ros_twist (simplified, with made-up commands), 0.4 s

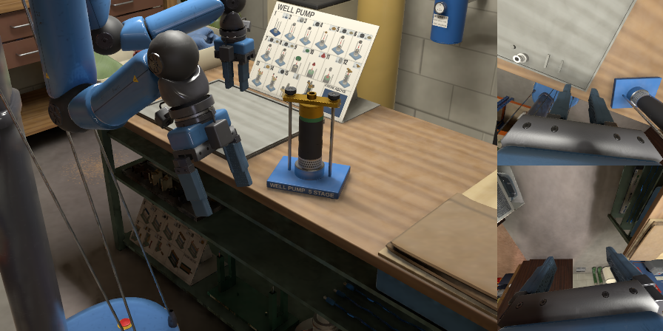R 293 -495 288, 24 -27 -93, 75 66 0, 94. L 459 186 190, 3 -2 -100, 70 -71 3, 35. Base. Camera 155 -1302 794, 19 85 -49, 97 -23 -2

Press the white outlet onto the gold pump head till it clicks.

right_twist: {linear: {x: 0.000, y: 0.000, z: 0.000}, angular: {x: 0.00, y: 0.00, z: 0.00}}
right_gripper: {position: 0.094}
left_twist: {linear: {x: -0.143, y: 0.162, z: -0.098}, angular: {x: 0.01, y: 0.04, z: 0.40}}
left_gripper: {position: 0.035}
cmd_vel: {linear: {x: 0.000, y: 0.000}, angular: {z: 0.000}}
